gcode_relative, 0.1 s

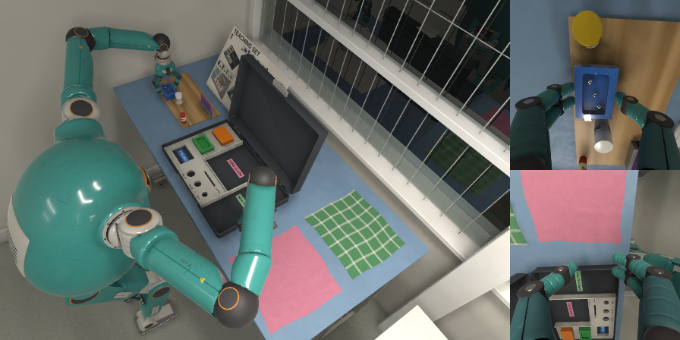R 385 -319 176, 1 0 -100, -100 0 -1, 50, tips 0 -34 145, 12 33 147, -12 33 147. L 482 523 39, 0 1 -100, 100 -2 0, 56, tips 0 37 146, 12 -36 147, -12 -36 147. Base. Camera 42 -706 1129, 38 47 -80, 83 -55 7

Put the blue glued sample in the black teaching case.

T1 G91 G1 X0.0 Y0.0 Z0.0 A0.0 B0.0 C0.0 S50.1
T2 G91 G1 X0.0 Y0.0 Z0.0 A0.0 B0.0 C0.0 S38.0
